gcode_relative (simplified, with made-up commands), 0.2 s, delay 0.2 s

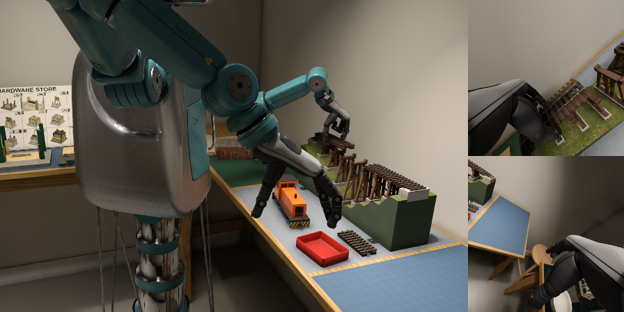R 372 -429 307, 0 0 -100, 100 0 0, 96, tips 15 -12 123, 21 106 124, 4 106 125. L 517 404 201, -12 -6 -99, -87 -47 13, 29, tips 15 -16 124, 15 -75 125, 6 -45 63. Base. Camera 354 -1042 608, -12 94 -32, 99 14 2

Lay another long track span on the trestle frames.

T2 G91 G1 X-0.4 Y0.2 Z-5.2 A0.0 B0.0 C0.0 S13.8
